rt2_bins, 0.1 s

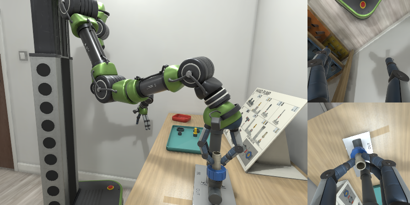R 530 -634 878, 1 0 -100, -85 53 -1, 11, tips 0 -14 144, 12 15 146, -12 14 146. L 379 251 688, 0 0 -100, -50 87 0, 126, tips 0 75 145, 12 -74 147, -12 -74 147. Camera 306 -1046 1103, 12 98 -18, 99 -11 3

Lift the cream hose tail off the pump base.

0 128 128 136 128 128 128 255 128 128 128 128 128 128 128 128 128 128 128 128 128 128 128 0 128 128 128 128 128 128 128 128 128
